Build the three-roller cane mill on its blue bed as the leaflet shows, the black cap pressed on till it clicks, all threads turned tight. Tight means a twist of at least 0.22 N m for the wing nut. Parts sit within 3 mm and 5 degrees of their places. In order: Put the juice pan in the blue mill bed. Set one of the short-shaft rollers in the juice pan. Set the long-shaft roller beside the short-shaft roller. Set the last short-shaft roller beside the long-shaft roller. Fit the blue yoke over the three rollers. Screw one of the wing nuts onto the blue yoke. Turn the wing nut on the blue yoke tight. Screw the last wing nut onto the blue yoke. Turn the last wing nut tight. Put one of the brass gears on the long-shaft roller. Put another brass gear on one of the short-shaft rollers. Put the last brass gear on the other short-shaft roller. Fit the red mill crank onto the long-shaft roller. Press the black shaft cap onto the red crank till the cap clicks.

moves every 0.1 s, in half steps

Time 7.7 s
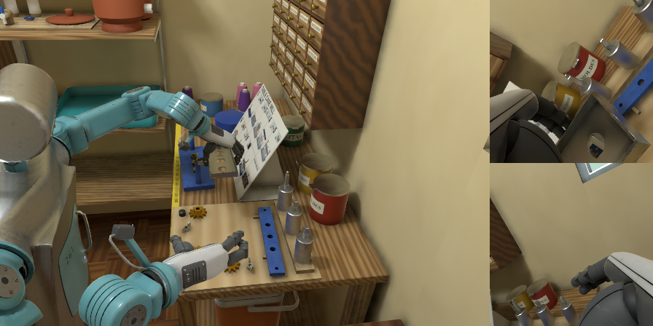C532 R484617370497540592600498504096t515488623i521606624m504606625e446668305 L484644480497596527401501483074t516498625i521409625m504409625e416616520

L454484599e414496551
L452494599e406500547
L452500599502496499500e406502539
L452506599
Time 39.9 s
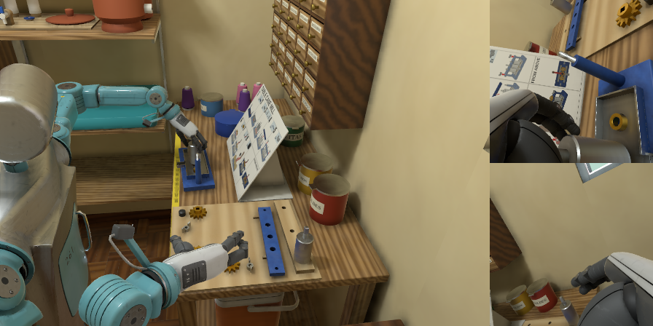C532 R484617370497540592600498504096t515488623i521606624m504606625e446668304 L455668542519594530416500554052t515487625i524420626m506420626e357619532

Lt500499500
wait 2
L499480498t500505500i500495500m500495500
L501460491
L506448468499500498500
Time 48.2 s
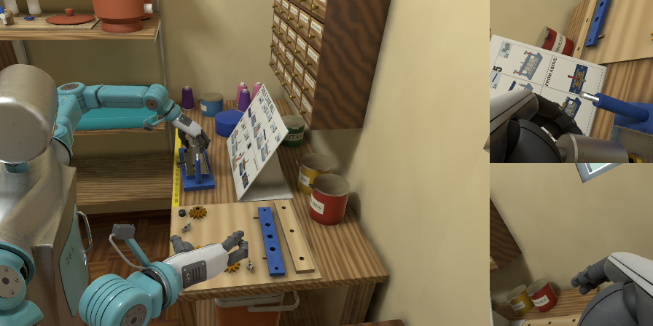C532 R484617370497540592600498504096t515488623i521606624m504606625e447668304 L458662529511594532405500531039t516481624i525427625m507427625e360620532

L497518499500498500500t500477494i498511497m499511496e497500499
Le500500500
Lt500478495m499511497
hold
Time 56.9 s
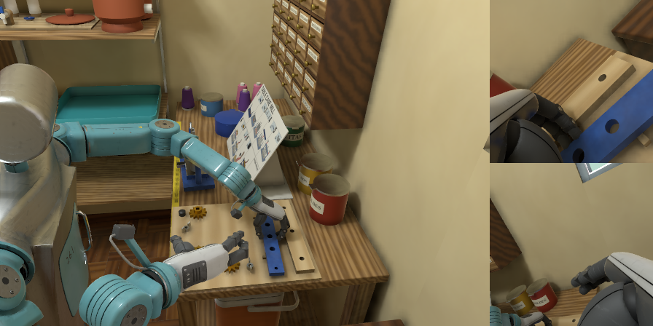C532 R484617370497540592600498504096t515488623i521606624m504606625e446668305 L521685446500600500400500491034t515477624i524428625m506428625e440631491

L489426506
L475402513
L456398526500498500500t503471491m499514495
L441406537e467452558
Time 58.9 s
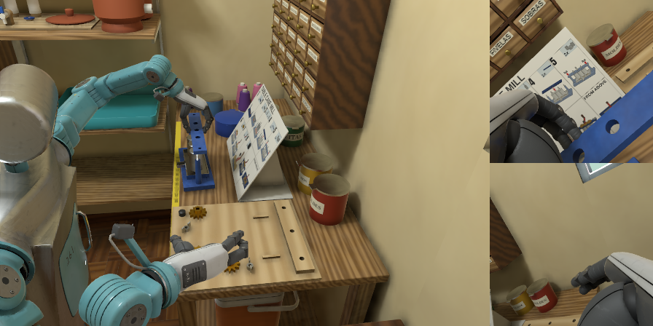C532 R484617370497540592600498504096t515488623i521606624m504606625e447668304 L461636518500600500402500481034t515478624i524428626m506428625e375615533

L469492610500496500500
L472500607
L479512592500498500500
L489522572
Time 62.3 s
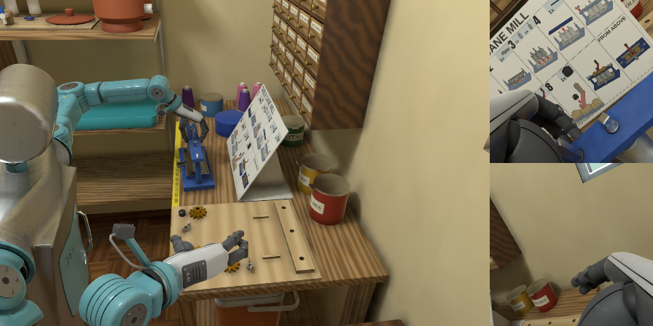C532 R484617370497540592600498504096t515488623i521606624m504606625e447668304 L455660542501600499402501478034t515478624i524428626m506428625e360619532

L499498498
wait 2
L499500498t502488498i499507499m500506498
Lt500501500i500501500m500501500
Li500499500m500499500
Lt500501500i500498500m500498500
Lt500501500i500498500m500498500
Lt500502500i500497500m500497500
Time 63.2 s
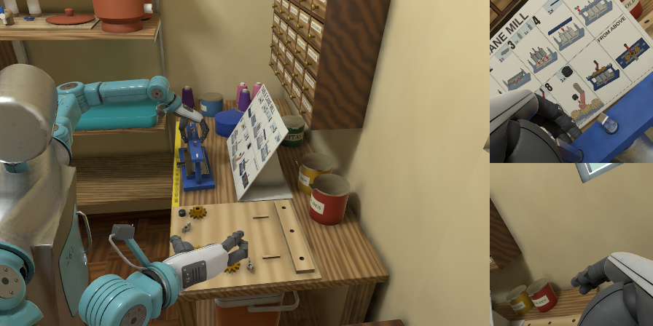C532 R484617370497540592600498504096t515488623i521606624m504606625e446668304 L455660542501600499402501478039t515480624i524426626m507426626e360619532

Lt500507500i500494500m500494500
Lt500506500m500496500
Lt500504500i500497500
hold
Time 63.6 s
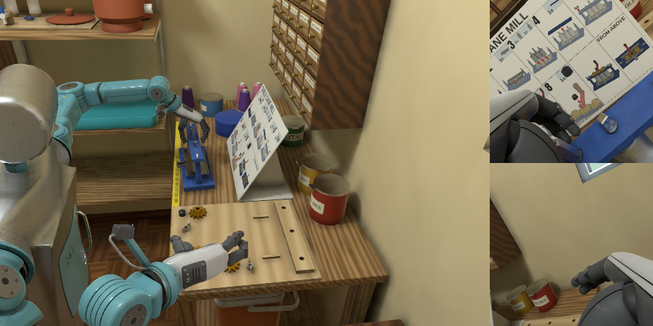C532 R484617370497540592600498504096t515488623i521606624m504606625e446668304 L455660542501600499402501478050t515486624i524420626m507421626e359619532

hold
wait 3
L500486500
L500464500
L500446500
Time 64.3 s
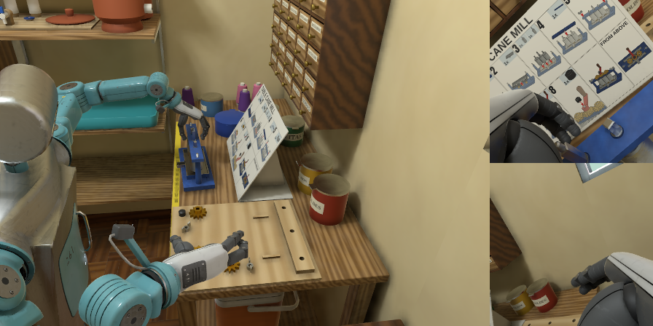C532 R484617370497540592600498504096t515488623i521606624m504606625e447668304 L455656542501600499402501478050t515486624i524420626m507421626e360619532

L500440500
L500452500
hold
L500494500
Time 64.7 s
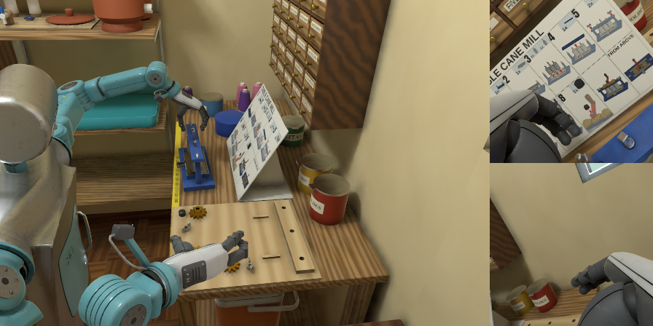C532 R484617370497540592600498504096t515488623i521606624m504606625e447668304 L455648542501600499402501478050t515486624i524420626m507421626e362618532

L500500500
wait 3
L501502502
hold
L501502502
hold
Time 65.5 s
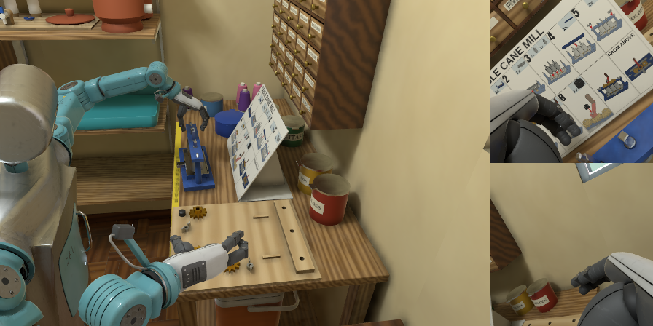C532 R484617370497540592600498504096t515488623i521606624m504606625e447668304 L455648542501600499402501478050t515486624i524420626m507421626e362618532

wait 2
Li499499500
Lt500506501i498492501m499510495
Lt500515501i495484501m498527480
Lt501522499i495478498m499533461
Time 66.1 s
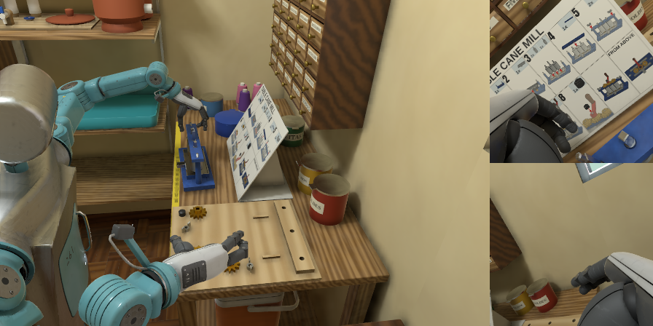C532 R484617370497540592600498504096t515488623i521606624m504606625e447668304 L455648542501600499402501478057t515496625i521408627m505441613e362618532

Lt501520498i494484497m501523457
Li495490497
Li497496499m501501488
Lm500500496
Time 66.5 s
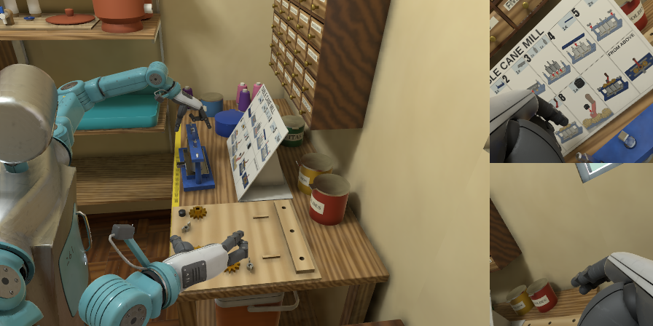C532 R484617370497540592600498504096t515488623i521606624m504606625e447668304 L455648542501600499402501478072t516512623i515394624m506456576e362618532

hold
L501486497502504499500t500490501i500505501
L501460497502508499500t500485501i500510501
L507434489507514495500t500485501i500513501
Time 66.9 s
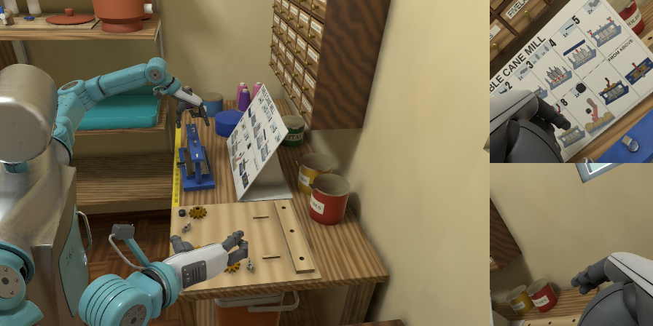C532 R484617370497540592600498504096t515488623i521606624m504606625e447668304 L456643542502600500402502482056t516501624i515404626m506456575e363618533

L515416476511520490500t500488500
L523418458516524484500t500487500i500510499
L530436441517526483500t500486500i500511500
L534462427517528481500t500487500i500512500
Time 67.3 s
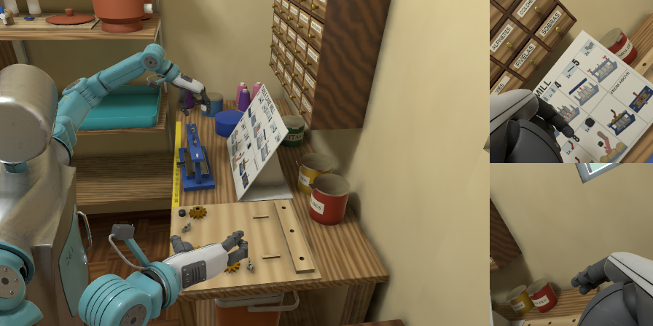C532 R484617370497540592600498504096t515488623i521606624m504606625e447668304 L460629535511599509401512497036t516487624i515415625m506456575e367617533

L533484419517528481500t500490500i500512500
L529504414515530482500t500493500i500511500
L525522409512532485500t500496499i501507499m500500499e503500501
L520536406509536490500t500502500i500501500e505500502
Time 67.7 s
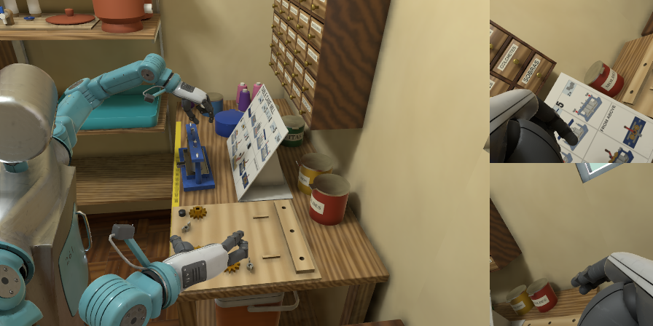C532 R484617370497540592600498504096t515488623i521606624m504606625e446668304 L468630515527595517406523523019t516477624i516429625m506456574e369617533

L514544406507538495500t500501500i500502500e513502502
L510552408504538501500t501489498i501512498m500500498e520504504
L506556409503538503500t499499500i499501500m500500501e524502502
L499558411502538506500t500495499i500504499m500500501
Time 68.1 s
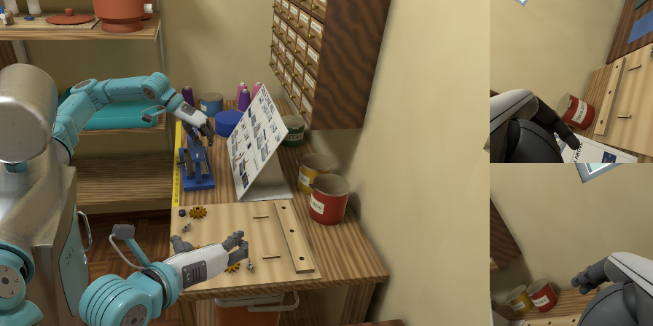C532 R484617370497540592600498504096t515488623i521606624m504606625e446668305 L470639498531594513414522546011t516472623i516435624m506456573e373617533

L494560415501536508500t499504501i499495501
L491562420500534513500
L488562424498534518500
L486560429497532522500
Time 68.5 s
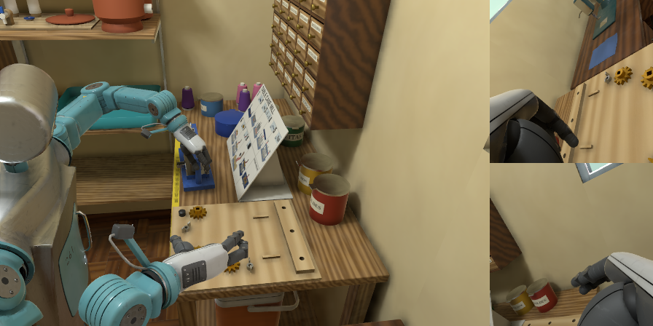C532 R484617370497540592600498504096t515488623i521606624m504606625e446668304 L468653479523597505428513568017t515476624i515431625m506456574e380619533

L483560432498530524500
L478562431498528524500
L474566431498528524500
L471568434497526522500
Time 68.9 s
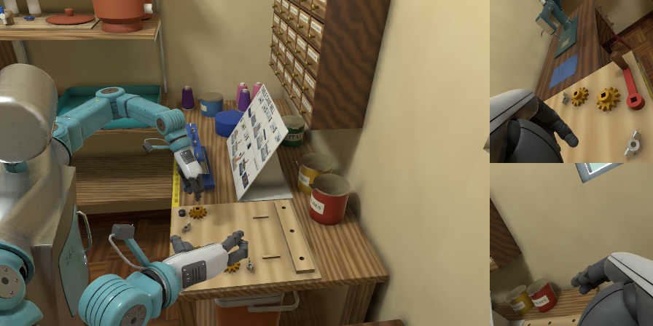C532 R484617370497540592600498504096t515488623i521606624m504606625e446668304 L463667464507600501442503582017t515476624i515431625m506456574e392622531

L470568438500524517500
L473560454500518511500e530514489
L482546472499510504500
L492528490
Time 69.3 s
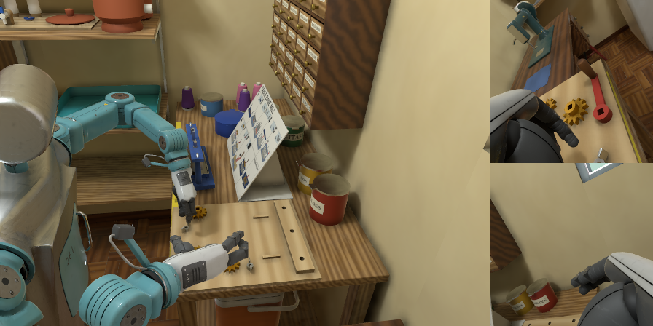C532 R484617370497540592600498504096t515488623i521606624m504606625e447668304 L458678456500600500451500587017t515476624i515431625m506456574e398625529

L499514496
L500504500
hold
hold
L500514500500502500500t500497500i500502500
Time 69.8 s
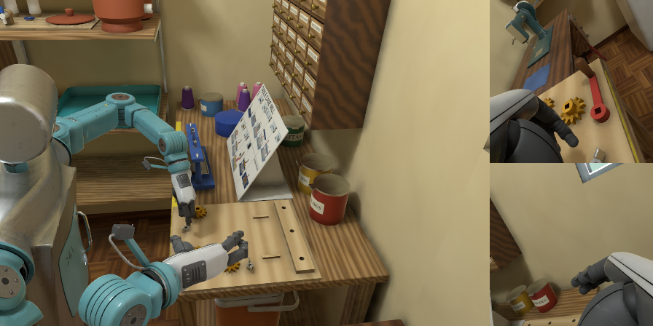C532 R484617370497540592600498504096t515488623i521606624m504606625e447668304 L458679456500600500451500587017t515476624i515431625m506456574e398626529

L501530502t500493499i500506499m500500498
L501538502t500498500i500502500m501500500
L500536500t500499500i500501500m500500501
L500528500t500497500i500503500m500500501
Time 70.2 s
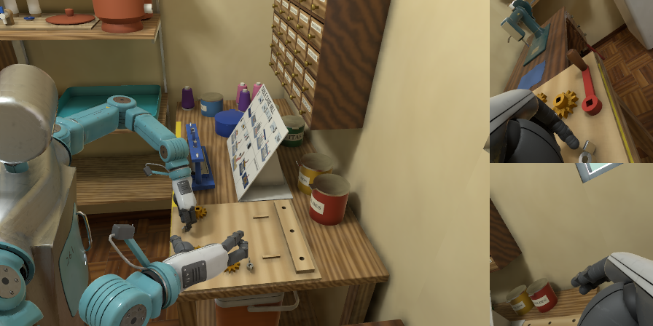C532 R484617370497540592600498504096t515488623i521606624m504606625e447668304 L458686456500600500452500588012t515472624i516434625m507456574e399629529

L500518500i500504500
L500510500t500496500i500504500
Lt500501500i499500500
Lt500497499i500503499m500500499
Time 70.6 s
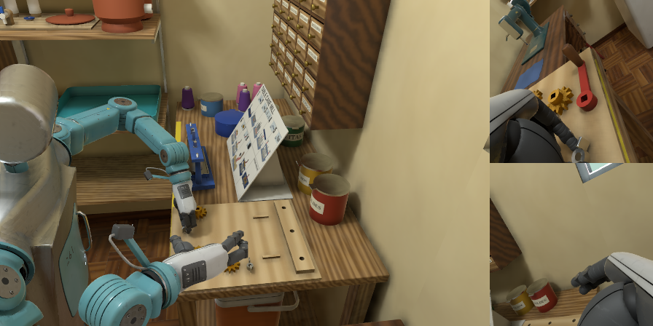C532 R484617370497540592600498504096t515488623i521606624m504606625e447668304 L458688456500600500452500588007t515469624i516437625m506456574e399630528

Lt501492498i501508498m500500497
Lt501487497i502512497
Lt501489497m500500497
Lt501489497i502511497m500500497
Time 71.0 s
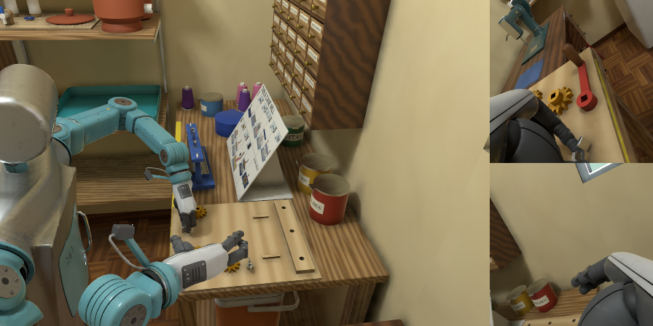C532 R484617370497540592600498504096t515488623i521606624m504606625e447668304 L458688456500600500452500588004t515467624i516440625m506456571e399630528

L500488500t501489497i502511496m500500497
L500468500m500500497
L503446508500492500500m500500497
L508426516500478500500
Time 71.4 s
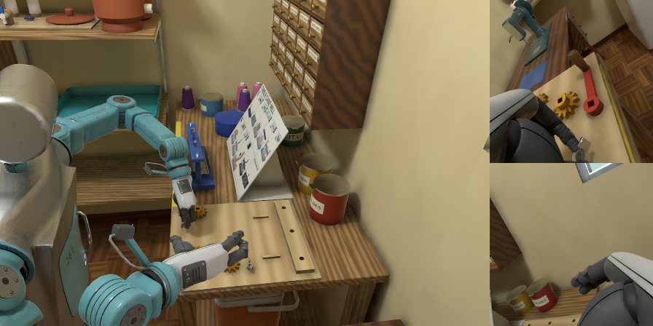C532 R484617370497540592600498504096t515488623i521606624m504606625e447668304 L459682457500600500450500587004t515467624i516440625m507456567e398628529

L512420530500468500500i501510497m500500497
L517424543500462500500
L520434550500460500500
L520442557500460500500m500499498
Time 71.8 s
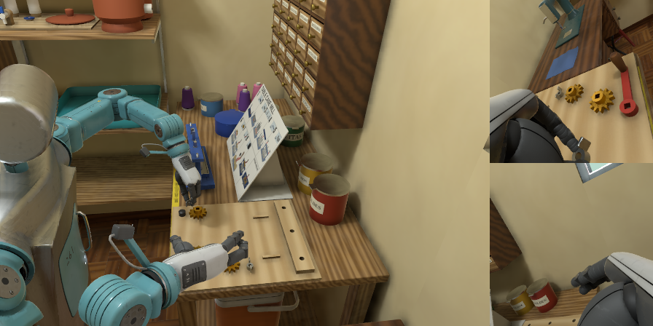C532 R484617370497540592600498504096t515488623i521606624m504606625e447668304 L461668463500600500432500574003t515466624i516440625m507456565e392622531

L518450559500462500500
L518454557500462500500t501490497i501510497e473480507
L516460558501460502500i501509497e477480506
L514462559501460502500t501491497
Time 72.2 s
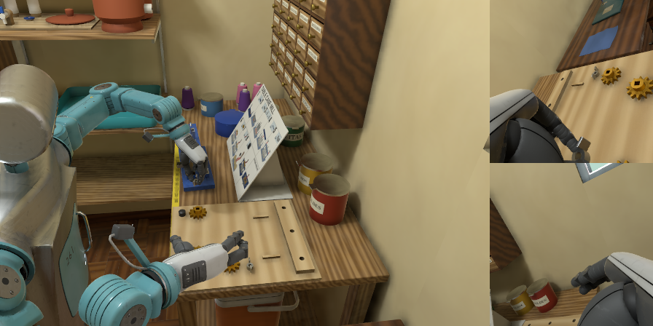C532 R484617370497540592600498504096t515488623i521606624m504606625e447668304 L465657477500600500413500549004t515466624i516440625m507455563e387618532

L511466557500460500500
L509468556502460499500
L507470557502462499500t502491497
L507472557500462500500t502490497i502510497
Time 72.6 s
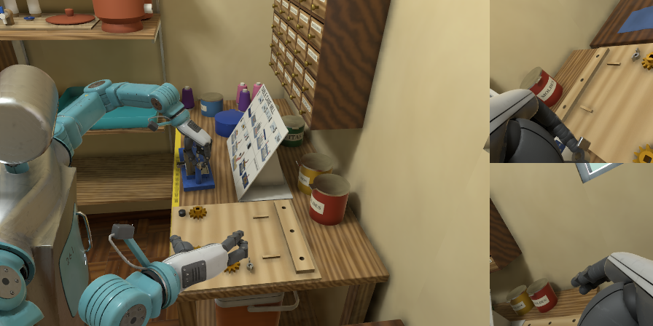C532 R484617370497540592600498504096t515488623i521606624m504606625e447668304 L467650489500600500403500522004t515467624i516440625m507455563e383617533

L505476557500460500500t502489497
L505476557502460499500i502511497
L503476558502460499500i501511496
L503478556500462500500
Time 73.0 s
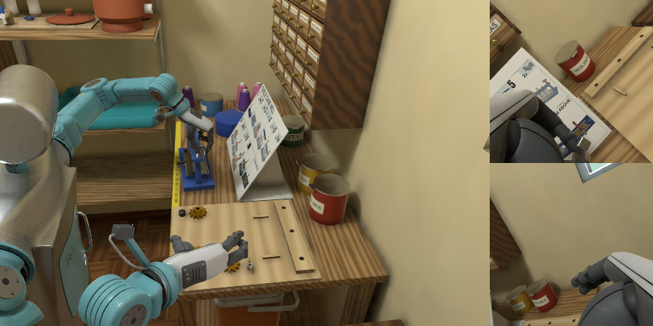C532 R484617370497540592600498504096t515488623i521606624m504606625e447668304 L468645501500600500400500494004t516466624i516440625m507455563e381616533

L501480557500462500500t501490497i501510496
L499480558500460500500t501490497i501509497
L499480558500460500500
L497482558501460502500t501489497i502511497
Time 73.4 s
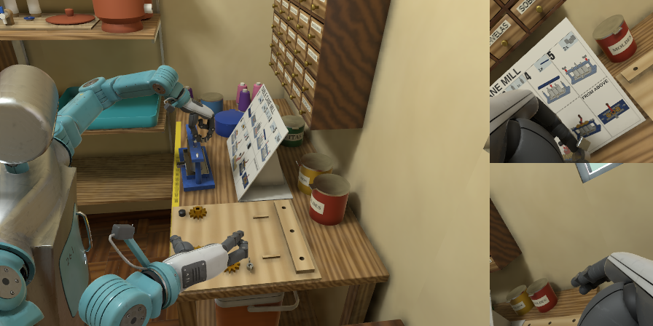C532 R484617370497540592600498504096t515488623i521606624m504606625e447668304 L467641511500600499405500469004t516467624i516440625m507455563e380615533

L495484559503462501500
L495486559502462499500
L493486560502460499500i501510497e500490500
L491486560500460500500t501491497i501509497
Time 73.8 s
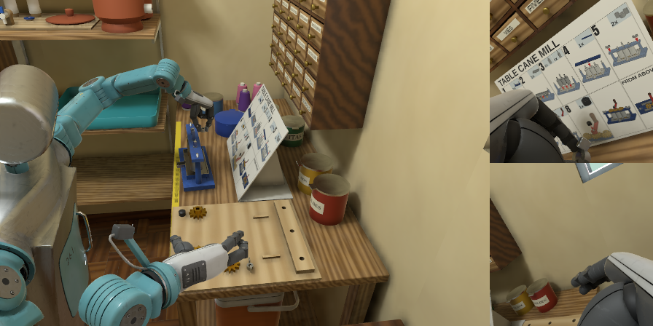C532 R484617370497540592600498504096t515488623i521606624m504606625e447668304 L466638525500600500419500441004t516466624i516440625m507455563e380614533

L489488561500460500500t501492498i501508498
L488492562501460502500t501493498i501507498
L488492562503462501500
L486492562502462499500t501494499i501506498
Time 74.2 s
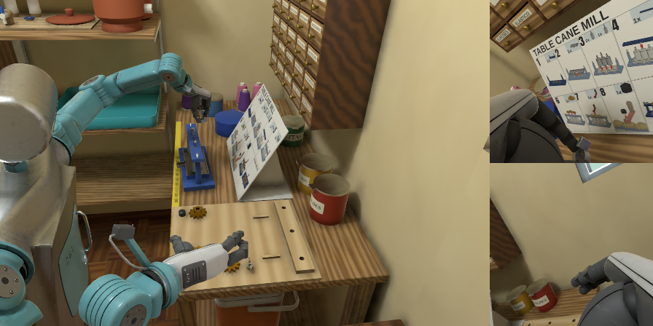C532 R484617370497540592600498504096t515488623i521606624m504606625e446668305 L463636538500600500439500421004t516467624i516439625m507455563e381613533

L482496563500460500500t501495499
L479500567500460500500m500500501
L477502567503460501500i501505499
L473506569503460501500
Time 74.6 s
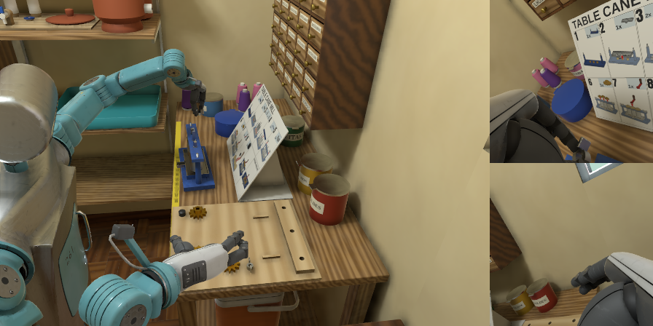C532 R484617370497540592600498504096t515488623i521606624m504606625e446668305 L459635551500600500464500407005t516467624i516439625m507455563e382614533

L471514569500462500500m500500501
L468522573500462500500t500496499i500504499
L469534568502462499500t500497499m500500502
L469552557502462499500i500503499m500501503
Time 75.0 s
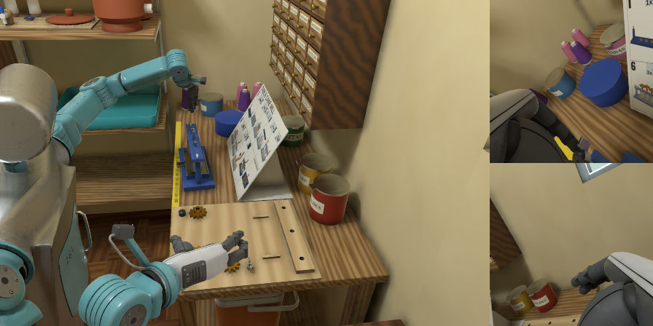C532 R484617370497540592600498504096t515488623i521606624m504606625e446668305 L452640566500600500491500400005t516467624i516439626m507455565e381615533

L475562543500468500500t500498499i500502499
L485564524501478502500m500500503
L494548508501488502500t501496499i501505499e496504501
L500524500t501492498i501508498m500500499
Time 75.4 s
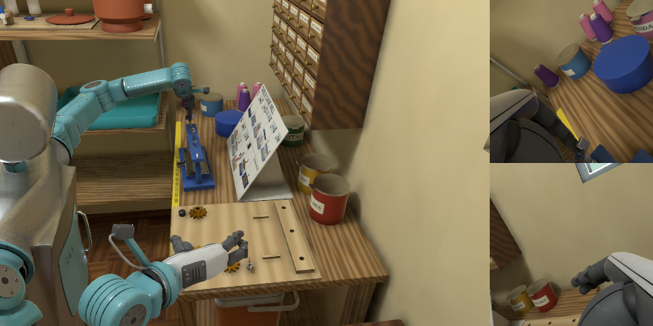C532 R484617370497540592600498504096t515488623i521606624m504606625e446668304 L449652572499600500508500400005t516467624i515439625m507456568e380617533

Lt501488496i502512496m500500497
Lt501489497i502510496
Lt501490497i502510497m500500497
L500500500501500497500m500499498
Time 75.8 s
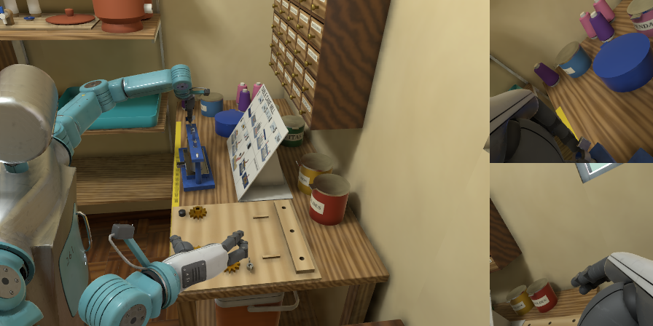C532 R484617370497540592600498504096t515488623i521606624m504606625e447668304 L449653572499600500508500400004t516467624i516440625m507456565e380617533

Lt501488497i501511497m500499498
L498502501501500496500t501489497
L500504500501500496500t501490497i501510496
L500506500t500492498i501509497
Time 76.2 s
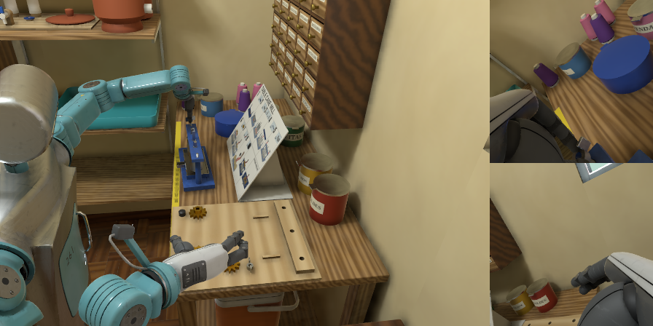C532 R484617370497540592600498504096t515488623i521606624m504606625e447668304 L449653572502600500508500400004t516466624i516440625m507455563e378617533

L500512500t500494498i501507498
L500516500i501506498
L500514500
L500510500500506500500
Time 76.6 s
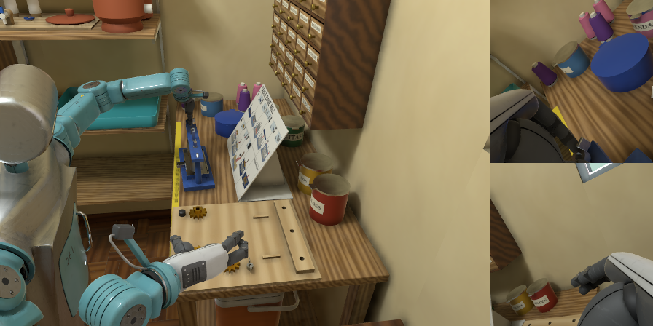C532 R484617370497540592600498504096t515488623i521606624m504606625e447668304 L449656572502600501508500400005t515467624i516440625m507455563e378618533

L500506500502534499500t501491498i501508498
L500502500502566499500t502489497i502511497
L498500501503582501500
L500500500503586501500t500490497
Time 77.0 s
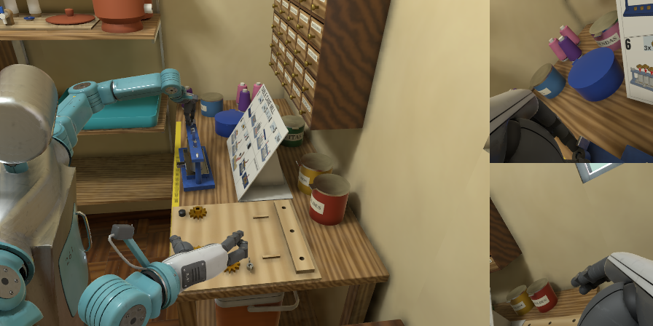C532 R484617370497540592600498504096t515488623i521606624m504606625e447668304 L449656572502600501478501402004t517466624i516439625m507455563e369619533

L500500500502586499500t499491497i501509497
L500500500502580499500t499492498i501508498
L500500500502552499500t499493498
Lt499494498i501507498
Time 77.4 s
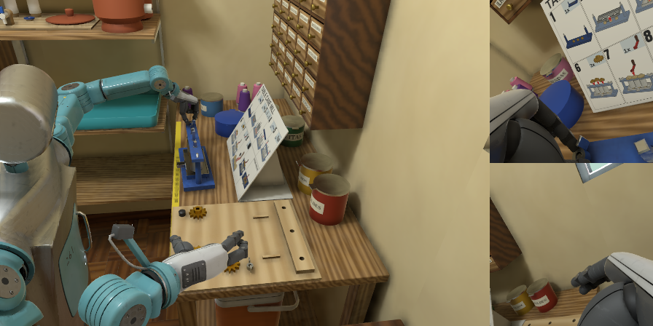C532 R484617370497540592600498504096t515488623i521606624m504606625e447668304 L449656572503600501427503432004t517467624i515439625m507455563e361619532

hold
Lt499495499i501506498m500500501
Lt499496499i501505498
Lt499498499i500503499
Lt500499500i500500501m500500499
Lt500501500i500499500m500500499
Lt500502500i500499500
Lt500502500i500498500
Lt500503500i500497500
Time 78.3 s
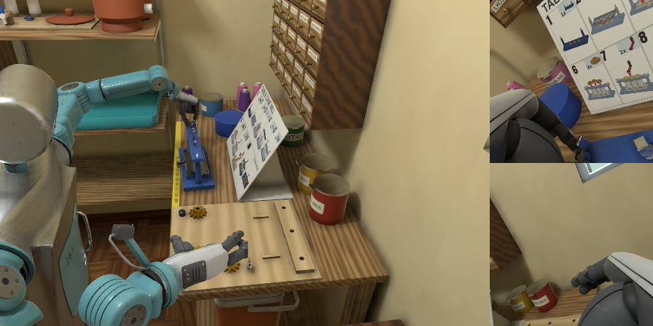C532 R484617370497540592600498504096t515488623i521606624m504606625e447668304 L449656572503600501426503433008t516469624i515437626m507455563e361619532

Lt500508500i500492500m500501504
Lt499509500i500492500
Lm499501509
Li500497500
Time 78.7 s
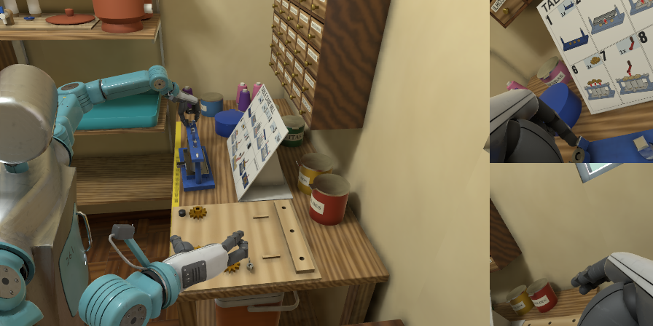C532 R484617370497540592600498504096t515488623i521606624m504606625e447668304 L449656572503600501426503433019t516477624i515429626m507456566e361619532

Lm500500506
Lm500500502
L497498499m500500502
L494496496
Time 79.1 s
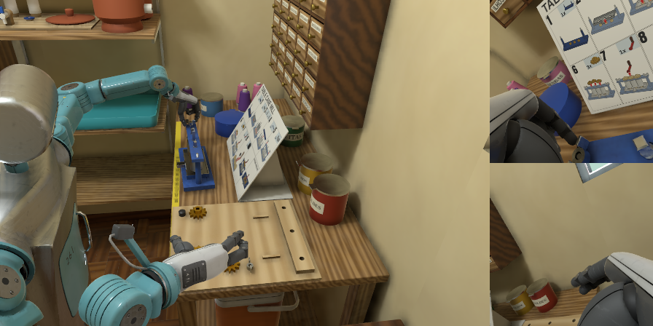C532 R484617370497540592600498504096t515488623i521606624m504606625e447668304 L449656571503600501426503433021t516479624i515427626m506457574e361619532

L495494487
L505496477
L508500468498498501500
L498502465498496501500
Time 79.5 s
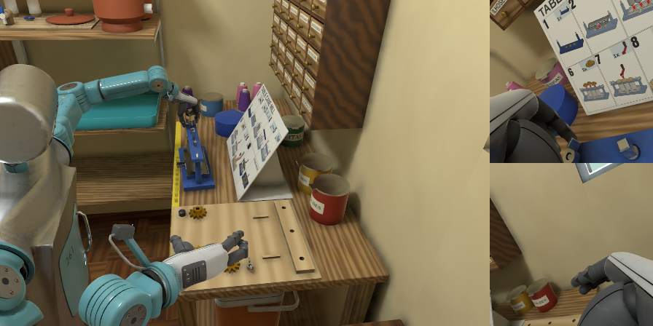C532 R484617370497540592600498504096t515488623i521606624m504606625e447668304 L449656566503600501427502432022t516479624i515426626m506457574e360619532

L483500468500496500500
L471500476500496500500
L464500489i500504499
L465500504498496501500i500505499
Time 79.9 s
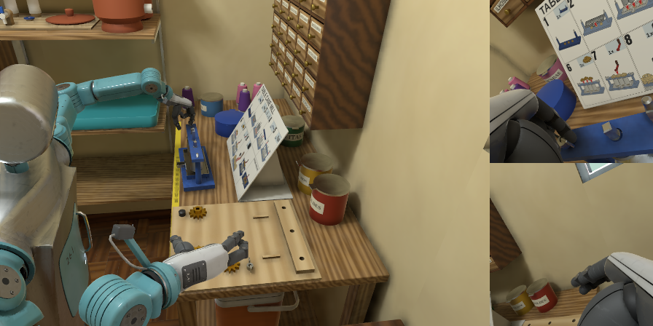C532 R484617370497540592600498504096t515488623i521606624m504606625e447668304 L444656562503600501428503430023t516479624i515424626m506457574e354619531

L469500519i500506499
L476500529500496500500
L490500537500494500500
L503502539
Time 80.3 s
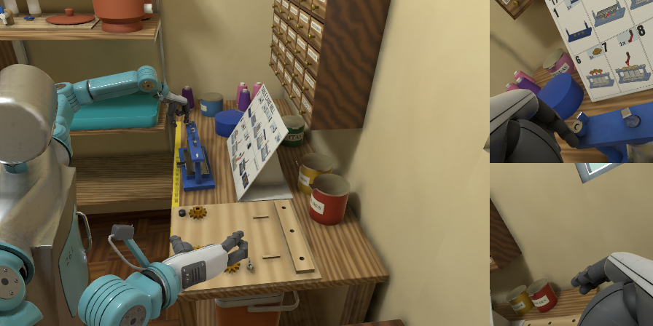C532 R484617370497540592600498504096t515488623i521606624m504606625e447668304 L440655568503600501430502428019t516479624i516432625m506457574e352619530

L518504534501496502500i499498500
L529504524501496502500i499496500
L537502510500496500500i499495501
L539502495500496500500i499494501
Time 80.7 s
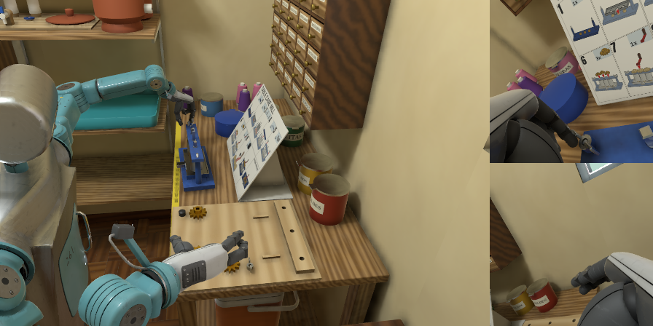C532 R484617370497540592600498504096t515488623i521606624m504606625e447668304 L446656572502600500432502426020t516479624i515430625m506457574e358619532

L533500480500496500500i499495501
L523500469500496500500i499496500
L511498464502496499500i500497500
L498500463500496500500
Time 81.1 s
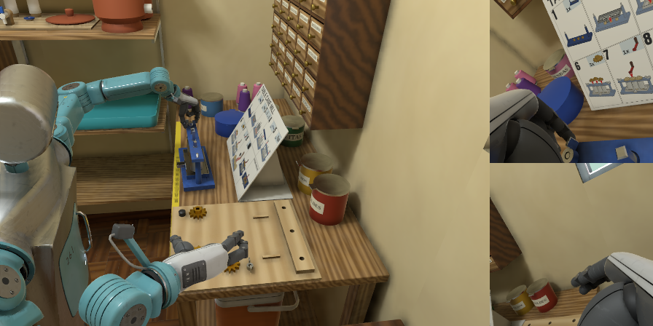C532 R484617370497540592600498504096t515488623i521606624m504606625e447668304 L449656566502600501435502424024t516479624i514423625m506457574e361619532

L484500467i501502500
L472500476500498500500i501504500
L464500489500496500500i501506500
L461500505i501507500
